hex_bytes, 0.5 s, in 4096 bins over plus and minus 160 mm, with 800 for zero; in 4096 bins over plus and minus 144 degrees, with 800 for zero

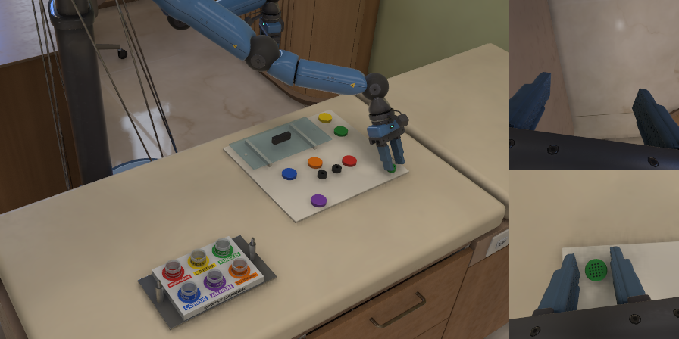R 432 1107 1396, 32 86 -39, -77 0 -64, 37. L 92 1109 2012, 0 100 0, -30 0 95, 94. Base. Camera 1925, 2 63 77, 100 -4 0

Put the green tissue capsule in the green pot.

7F380080D800800800C16800800800800800800000800800800
